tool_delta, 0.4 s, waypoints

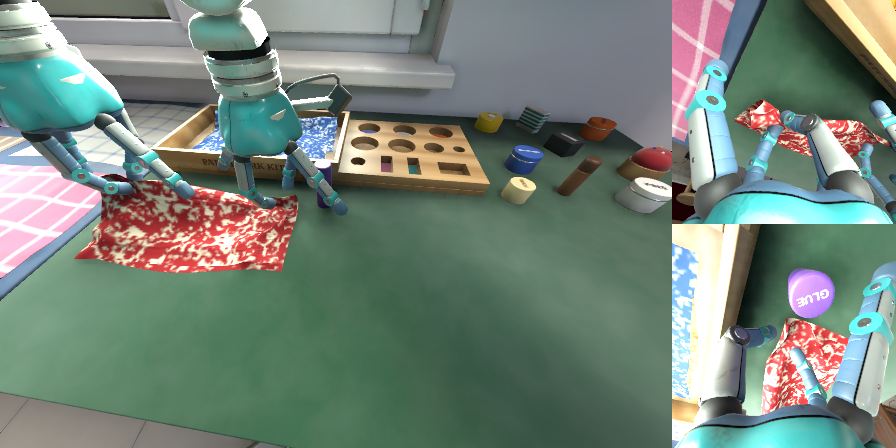R -79 197 238, 1 100 3, -47 3 -88, 25, tips 0 -19 123, 96 0 109, 0 19 123, -96 0 108. L -253 168 224, -1 100 0, 29 1 96, 0, tips 0 3 123, 76 0 121, 0 -9 123, -85 0 117. Base. Head -8 48. Camera 1005, 0 74 67, 100 0 0

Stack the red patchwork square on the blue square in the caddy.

R500501513500500500499t500499500i501500500m500500500r500500500 L500500500t500467467i500500500m500542452r499500500
